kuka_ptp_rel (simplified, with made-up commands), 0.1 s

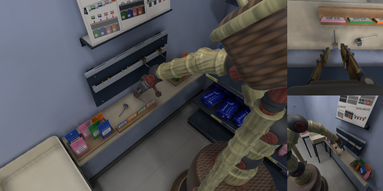R joints -29 -3 37 99 -1 17 1, 574 300 71, 44 24 -87, -48 88 0, 42. Torso joints 25. Base. Camera -162 466 935, 62 -16 -77, -29 -96 -3

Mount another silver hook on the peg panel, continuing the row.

PTP_REL {A1 -0.02, A2 0.54, A3 0.14, A4 -0.35, A5 -0.05, A6 -0.34, A7 0.07}
